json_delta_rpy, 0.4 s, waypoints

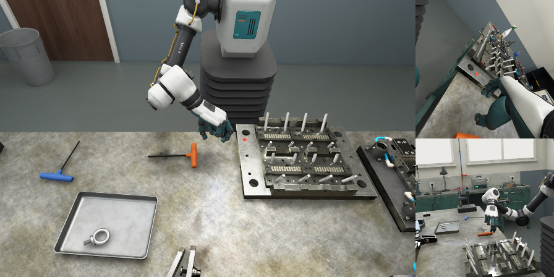R 467 -134 65, 20 4 -98, 15 99 8, 45, tips 15 18 125, 23 78 126, 6 78 126, -10 40 67, -22 38 60. Camera 1022 -208 686, -66 6 -75, 5 100 5

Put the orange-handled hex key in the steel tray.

{"arm": {"position": {"x": 14.3, "y": -63.8, "z": -14.2}, "rotation": {"roll": -4.8, "pitch": -6.2, "yaw": 8.3}, "grip": 0.28, "thumb": {"thumb_x": 0.9, "thumb_y": 16.7, "thumb_z": -2.8}, "index": {"index_x": 0.0, "index_y": -10.3, "index_z": -1.6}, "middle": {"middle_x": 0.0, "middle_y": -9.8, "middle_z": -2.1}, "ring": {"ring_x": 0.0, "ring_y": 0.0, "ring_z": -0.1}, "little": {"little_x": 0.3, "little_y": 0.1, "little_z": 0.0}}}
